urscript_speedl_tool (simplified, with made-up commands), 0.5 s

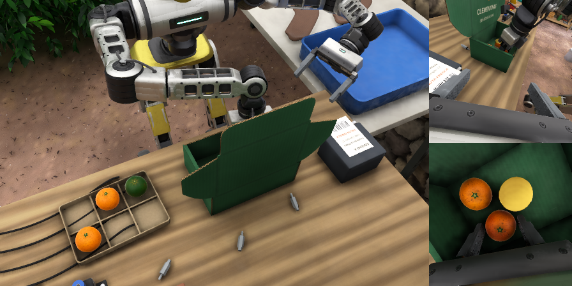R 107 831 597, 4 97 -23, -98 0 -19, 62. L 281 728 740, -67 45 -59, -67 -1 74, 110. Camera 1724, 1 80 60, 100 -2 0

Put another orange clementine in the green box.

right: speedl(in_tool([0.038, 0.021, -0.157, 0.00, 0.00, 0.01]), a=5)
right: rq_move(101)
left: speedl(in_tool([0.000, 0.000, 0.000, 0.00, 0.00, 0.00]), a=5)
left: rq_move(0)
